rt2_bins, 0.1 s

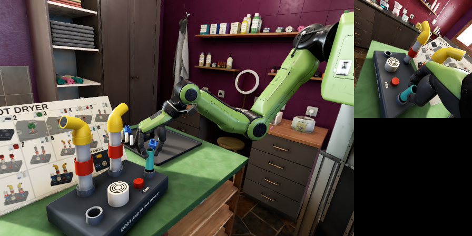R 616 -177 142, 2 1 -100, 100 -8 2, 16, tips 14 30 124, 24 59 125, 6 63 125, -10 43 55. Base. Camera 711 364 431, -29 -91 -30, -96 29 7

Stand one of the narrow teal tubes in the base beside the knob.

0 128 128 126 128 128 128 251 128 128 128 128 128 128 128 128 128 128 128 128 128 128 128
